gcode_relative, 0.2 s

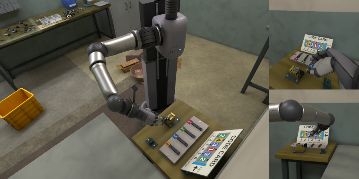R 470 -254 123, -24 66 -71, 93 38 4, 22, tips 12 22 105, 19 56 105, 5 57 105, -8 34 55. Base. Camera 847 -413 695, -70 13 -70, 29 95 -11

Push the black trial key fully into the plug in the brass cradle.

M2
